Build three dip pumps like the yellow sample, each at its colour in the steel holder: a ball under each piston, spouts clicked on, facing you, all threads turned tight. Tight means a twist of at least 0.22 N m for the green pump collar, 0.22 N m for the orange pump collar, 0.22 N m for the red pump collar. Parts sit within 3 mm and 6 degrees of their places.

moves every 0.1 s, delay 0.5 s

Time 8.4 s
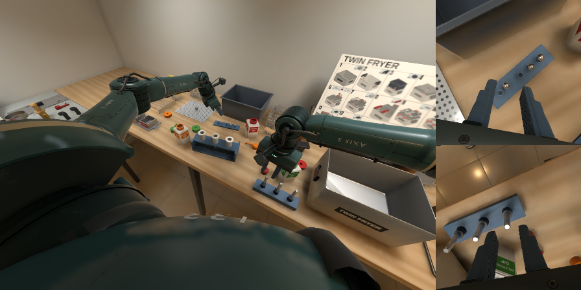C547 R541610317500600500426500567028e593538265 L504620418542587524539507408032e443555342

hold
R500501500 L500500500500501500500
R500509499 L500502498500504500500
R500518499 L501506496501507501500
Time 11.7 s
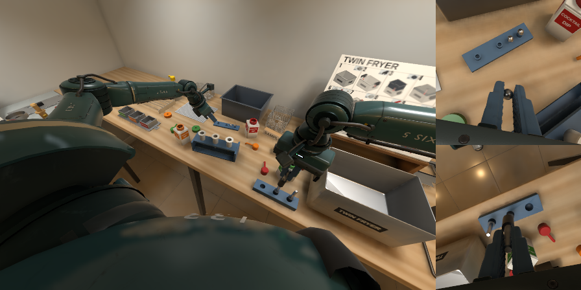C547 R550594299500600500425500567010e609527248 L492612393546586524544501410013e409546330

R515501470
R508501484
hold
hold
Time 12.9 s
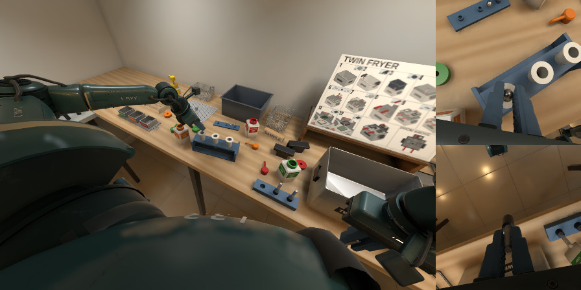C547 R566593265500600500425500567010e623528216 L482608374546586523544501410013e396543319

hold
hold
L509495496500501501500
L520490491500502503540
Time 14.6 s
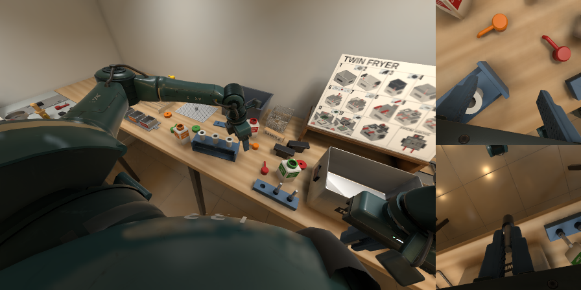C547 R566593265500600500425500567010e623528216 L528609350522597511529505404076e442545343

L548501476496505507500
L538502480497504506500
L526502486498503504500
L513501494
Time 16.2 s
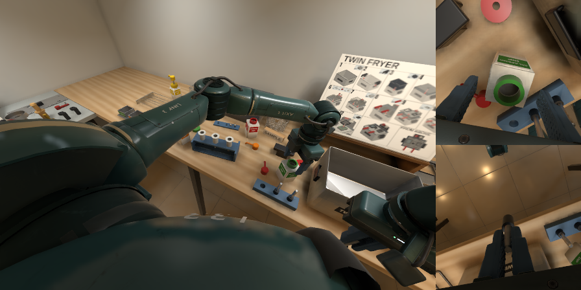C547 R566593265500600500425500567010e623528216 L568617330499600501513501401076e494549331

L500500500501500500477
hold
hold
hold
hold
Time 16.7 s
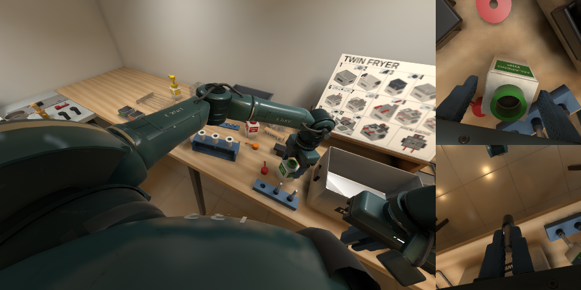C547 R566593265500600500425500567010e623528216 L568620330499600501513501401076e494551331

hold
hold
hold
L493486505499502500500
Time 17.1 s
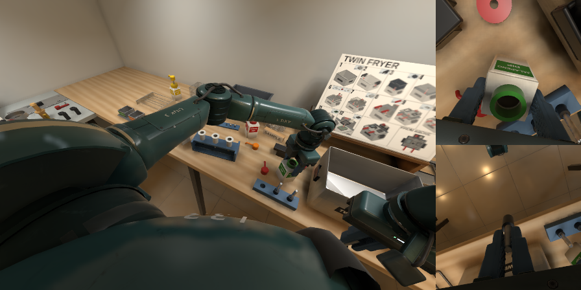C547 R566593265500600500425500567010e623528216 L568620330499600502513502401056e494551331

L485470510499504500500
L477461515500506499500
L470458519500508500500
L463462524500510500500
L458469527500511500500
L455476529500512500500
L453481530500512501500
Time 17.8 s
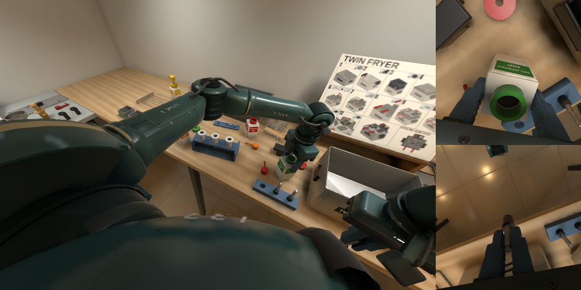C547 R566593265500600500425500567010e623528216 L564612333500600501509501400056e487545335

L453483531500512501500
L453484531500513500500
L452486531500513500500
L451489531500513501500e462495498
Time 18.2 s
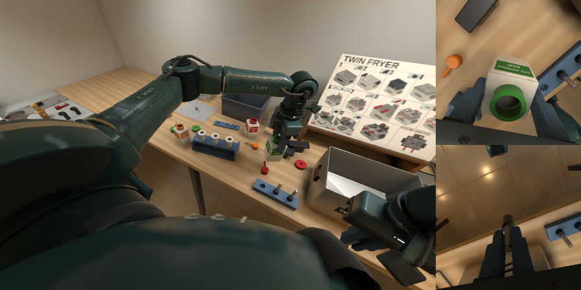C547 R566593265500600500425500567010e623528216 L547597344500600501493501400056e469538342

L451494532500513501500e464495496
L451498532500513500500
L451501532500513500500
L451503532500513500500
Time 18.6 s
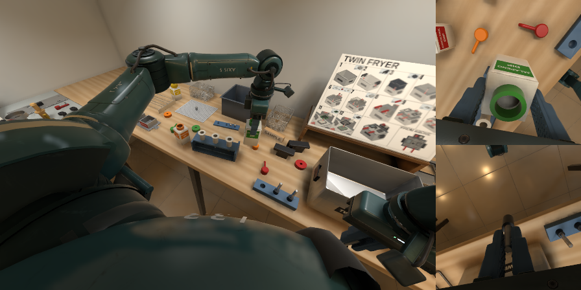C547 R566593265500600500425500567010e623528216 L526589358500600502474502403056e449535343

L451503533500513500500
L451503533500513500500
L451503532501513501500
L454503530501513501500
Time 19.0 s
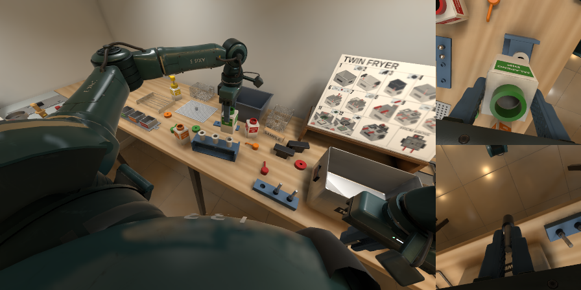C547 R566593265500600500425500567010e623528216 L504587372500600501456501410056e434535341

L463502524500511500500
L474502517500507500500
L487501509501504500500
hold
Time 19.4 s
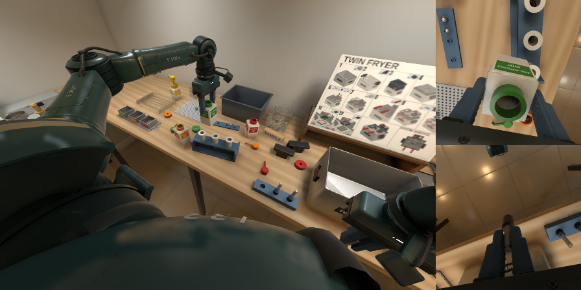C547 R566593265500600500425500567010e623528216 L483589387500600501439501421056e424537338

L500499500
hold
hold
B500502501
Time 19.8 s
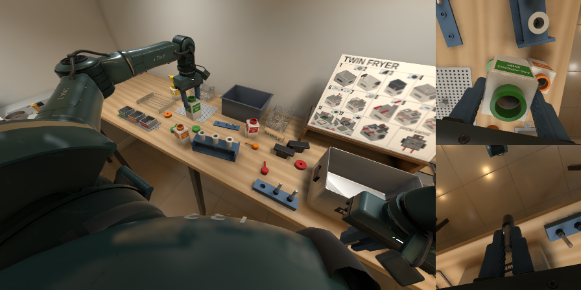C547 R566593265500600500425500567010e623528216 L468590396499600501429500430056e421538337

B501505502
B502509503
B503512505
B504516506
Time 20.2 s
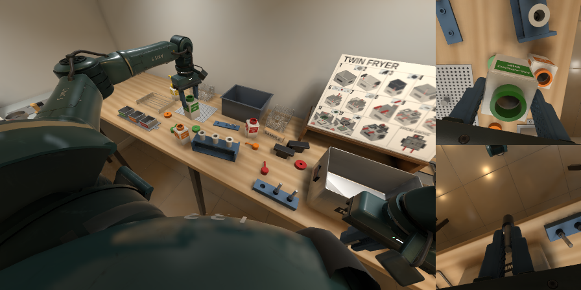C547 R566593265500600500425500567010e623528216 L468590396499600502428501430056e421538337

B505519507
B505522508
B505525510
B506528511
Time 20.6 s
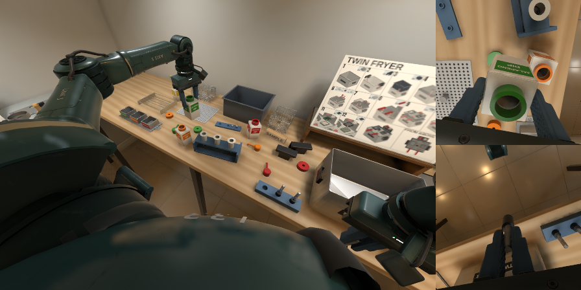C547 R566593265500600500425500567010e623528216 L468590396499600502428501430056e421538337

B507530511
B507532512
B507534513
B508535514
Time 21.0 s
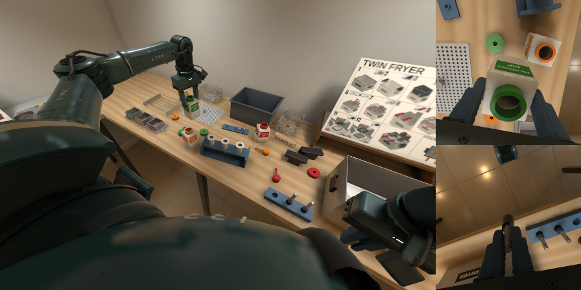C547 R566593265500600500425500567010e623528216 L468590396499600502428501430056e421538337

B508537514
B508537515
B508538515
B508538515
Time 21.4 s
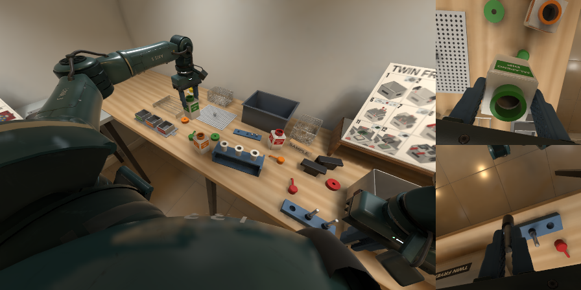C547 R566593265500600500425500567010e623528216 L468590396499600502428501430056e421538337

B509539514
B509538514
B508537514
B507536514
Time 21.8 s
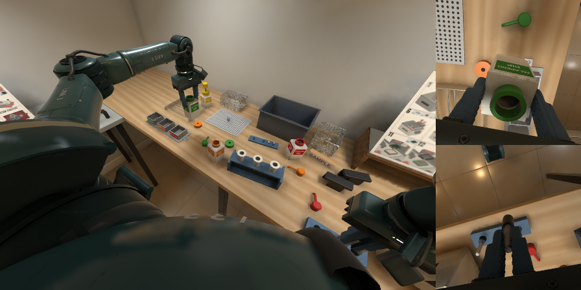C547 R566593265500600500425500567010e623528216 L468590396500600502428501430056e421538337

B507534514
B507532513
B507530512
B507528511
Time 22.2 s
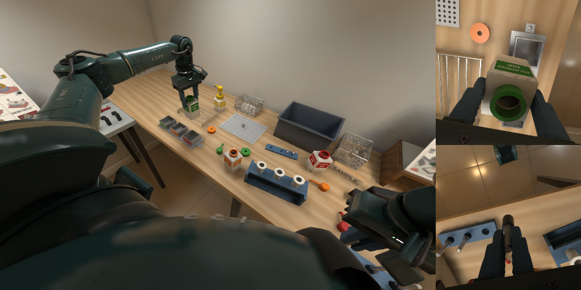C547 R566593265500600500425500567010e623528216 L468590396500600501428501430056e421538337

B506526510
B505523508
B504520507
B504516506
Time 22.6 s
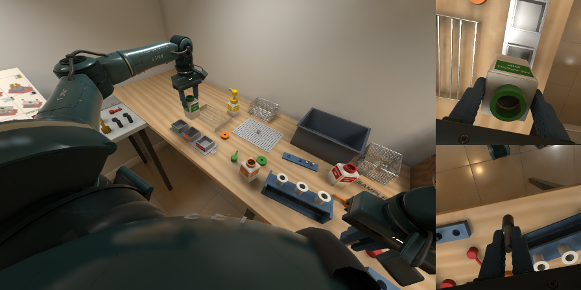C547 R566593265500600500425500567010e623528216 L468590396500600502428501430056e421538337

B503513505
B502510504
B501506503
hold
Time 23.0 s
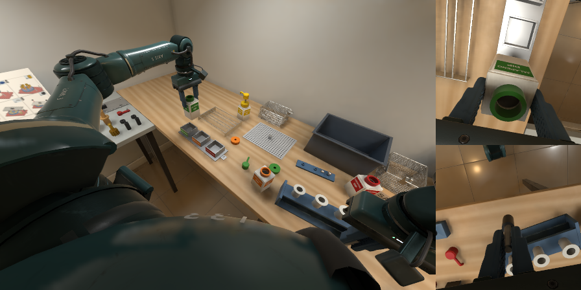C547 R566593265500600500425500567010e623528216 L468590396500600501428501430056e421538337

hold
hold
hold
hold
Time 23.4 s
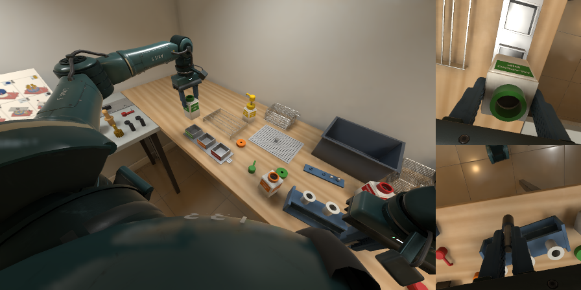C547 R566593265500600500425500567010e623528216 L468590396500600501428501430056e421538337

R501496513 L500510501
R503493528 L500521502
R505493542 L499531504
R506495549 L499533504
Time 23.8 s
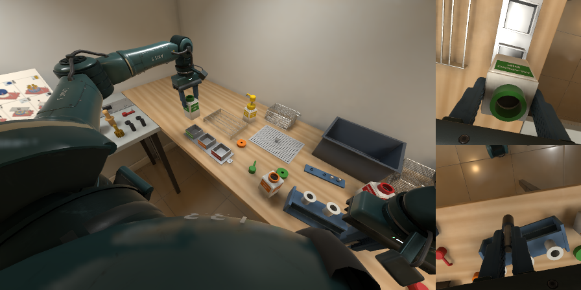C547 R566593265500600500425500567010e623528216 L468590396499600502428501430056e421538337

R506500551 L500527502500500499500
R505505549e486501533 L500519501
R504507538 L499509501
R503506526
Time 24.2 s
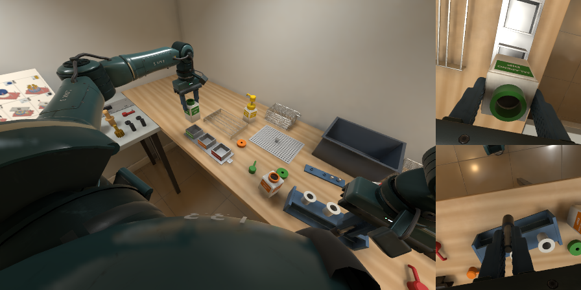C547 R568591276500600500426500567010e621527223 L468598397499600502428501430056e422540337

R502504513 L500499499
hold
L500500500
hold
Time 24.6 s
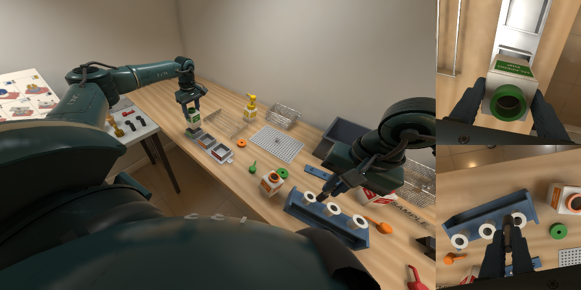C547 R570592296500600499425500567010e616527237 L467607398500600501428501430056e422543337

R500501500 L500501500
R501509499 L500505499
R501517497 L499509497
R500516498 L498509497
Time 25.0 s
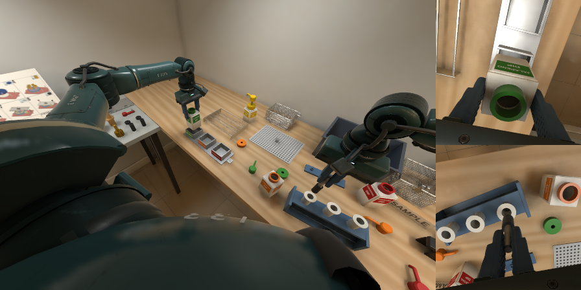C547 R570593299500600500425500567010e615528239 L467607398500600502428501430056e422543337

R500511499 L498507498501501500500
R500509500 L499507499
R500510500 L500508499500500500500
R500513501
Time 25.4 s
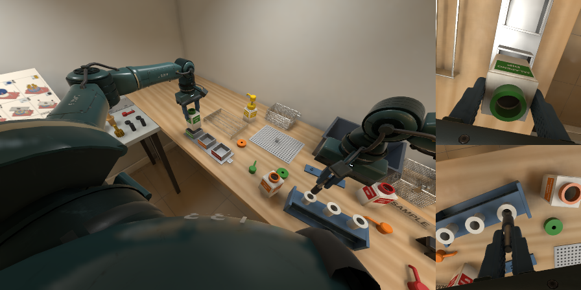C547 R571597298500600500425500567010e615530239 L467609398500600501428501430056e422544337

R500517501
R500518501
R499517501
R500510501
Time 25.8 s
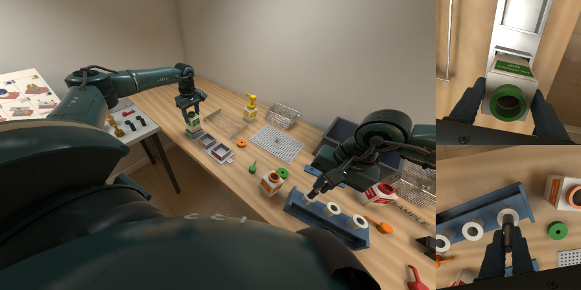C547 R571602298500600500425500567010e615532239 L467611397500600502428502431056e421545337

hold
R500500500
hold
hold
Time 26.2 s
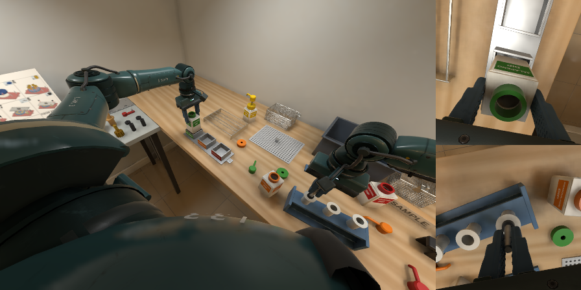C547 R570609299500600500425500567010e615536240 L467611397500600502428502431056e421545337

L498498500
L498491500
L500487500
L501488500
L501493500
hold
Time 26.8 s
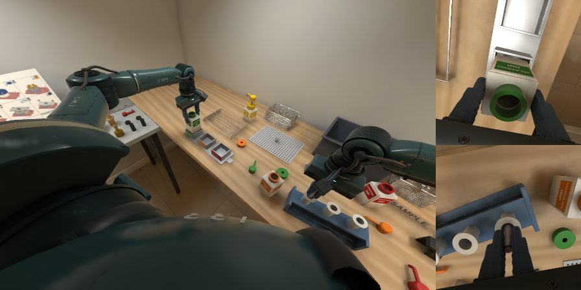C547 R570610298500600500425500567010e615537240 L467611397500600502428502431056e421545337

hold
L500507500499500499500
L500514500498500498500
L500514500
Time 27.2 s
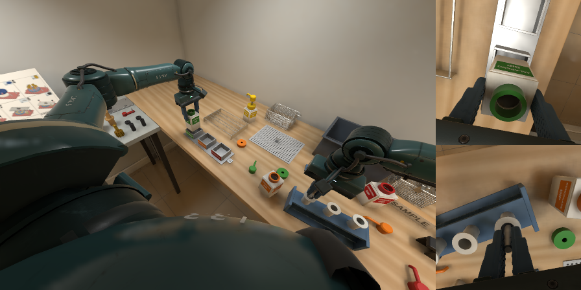C547 R570610298500600500425500567010e615537240 L467607397500600502428502431056e421543337

L500510501
hold
hold
hold
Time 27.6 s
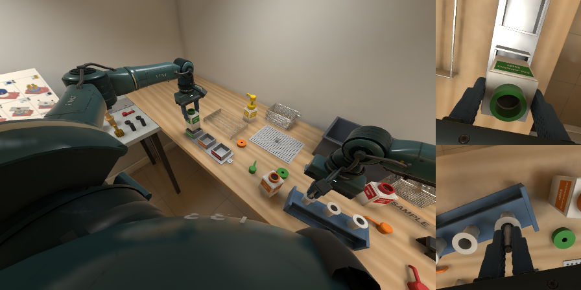C547 R570610298500600500425500567010e615537240 L467609397501600501428502431056e421545337

L500507500
L500514500
L500517500
L500515500500500500514
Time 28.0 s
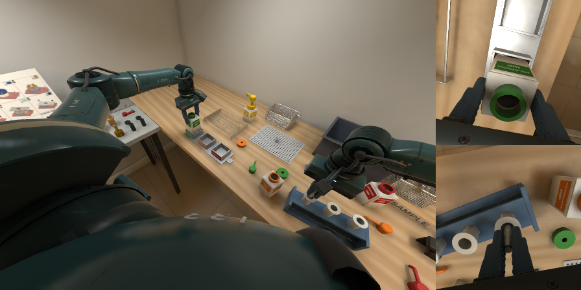C547 R570610298500600500425500567010e615537240 L467613397502600500428502431056e421546337

L500509500
hold
hold
hold
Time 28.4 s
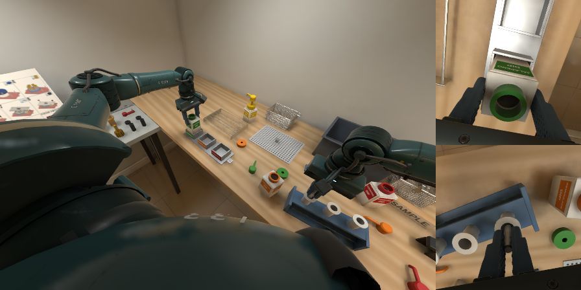C547 R570610298500600500425500567010e615537240 L467617397502600500428502431056e422547337

L500500500
hold
hold
R500500500500500500513
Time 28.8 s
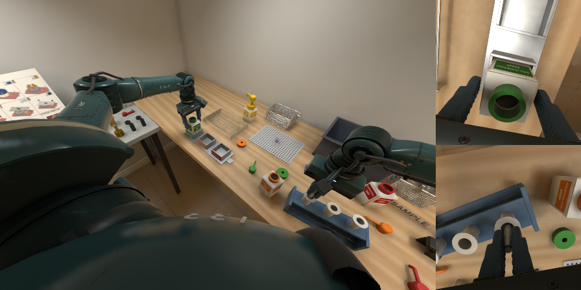C547 R570610298500600500425500567010e615537240 L467620397502600500428502431070e423548337

hold
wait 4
R500487500500498500500 L502486498
R500474500500496500532 L506473493500502500500
R500473499500492500500 L518471481500504500500e493485498
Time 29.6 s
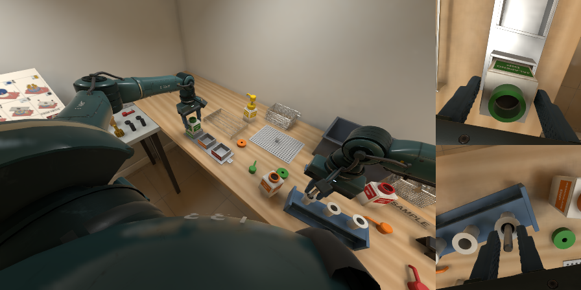C547 R570610298500600500425500567023e615537240 L467620397502600500428502431070e423548337

R499481499500489500500e499487500 L530478470500506501506e496489500
R500490500500492500500 L537488463500508501500e501494501
R500497500 L540496460500509501500e505499502
L541501459500509501500e511500505
R500500500 L540504460500508502500e517502507
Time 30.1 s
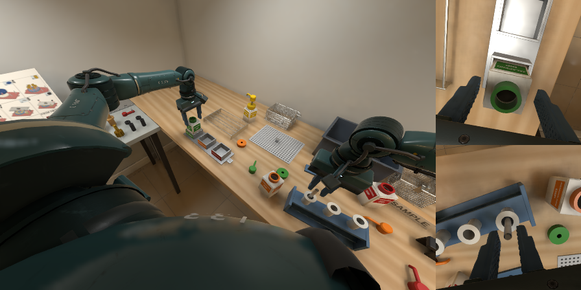C547 R571602298500600500421500561031e616533239 L471611393502600500426502433070e421544337

L532503468500506501500
L522502478500505500500
L511502488
L503501496
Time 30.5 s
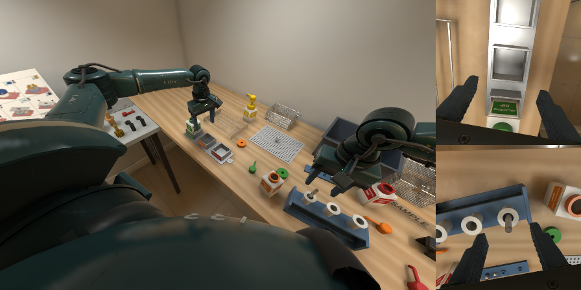C547 R570599298500600500417500556055e615531239 L488608376501600501418501443076e423543338

L500500500499500500500
hold
hold
R500500500500509500500
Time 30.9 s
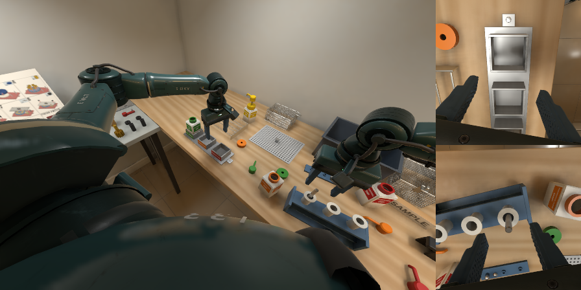C547 R570599298500600500417500556055e615531239 L498609365500600502414501449076e428544339

R500500500500518500500
R500500500500525500500
R500500500500529500500
R500500500500525500500
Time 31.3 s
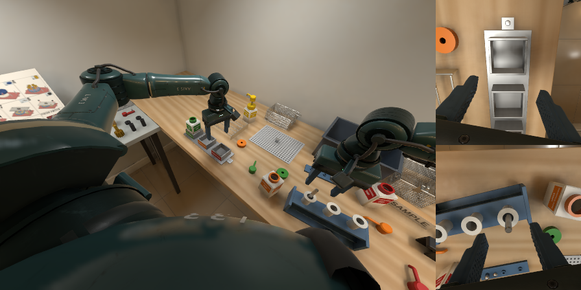C547 R570599298500600500417500556055e615531239 L498609365500600501414500449076e428544339

R500500500500517500500
R500500500500509500500
hold
hold
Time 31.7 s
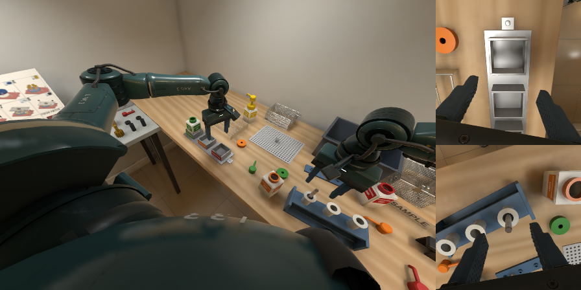C547 R570599298500600500442500581055e615531239 L498609365500600501414500449076e428544339

R500502500500505500500
R500503500500511500500
R500503500500512500500
R500504500500509500500
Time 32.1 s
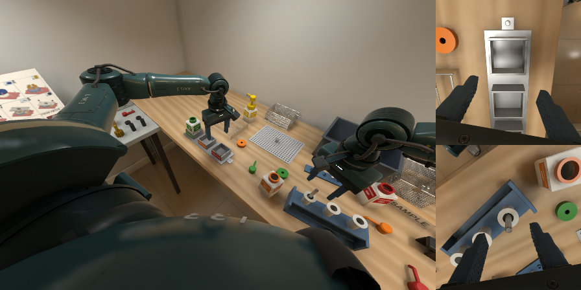C547 R570599298500600500456500590055e615531239 L498609365500600501414500449076e428544339

R500511500500505500500
R500518500
R500521500
R500521500
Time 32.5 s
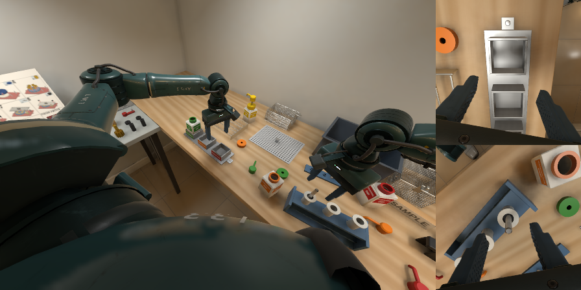C547 R570600298500600500468500595055e615531239 L498609365500600501414500449076e428544339

R500521500
R501519500
R500512500
R500504500
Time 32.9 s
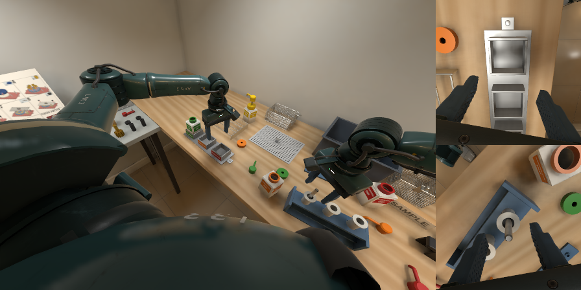C547 R570607298500600500472500596055e615535240 L498609365500600501414500449076e428544339

hold
hold
R500500500500500500478
hold
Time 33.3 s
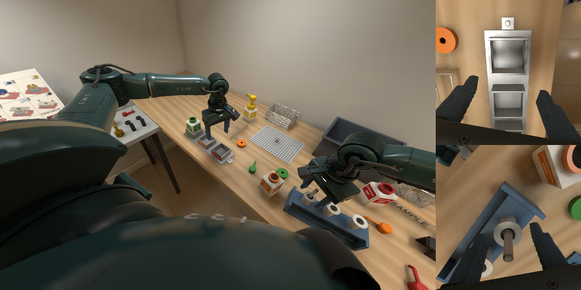C547 R570615298500600500472500596055e615539241 L498609365500600501414500449076e428544339

hold
hold
hold
hold
hold
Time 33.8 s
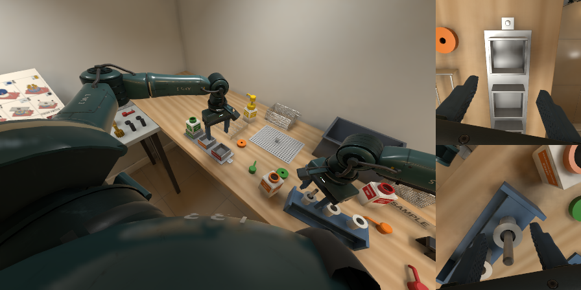C547 R570615298500600500472500596046e615539241 L498609365500600501414500449076e428544339

hold
R500484500e500488499
R500467500
R497456502
R492454505
R480458514
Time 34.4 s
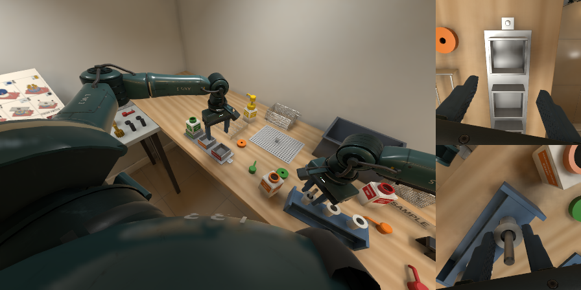C547 R570615298500600500472500596035e615539241 L498609365500600501414500449076e428544339

R469466523
R461480530
R459493531
R466503525e471499530
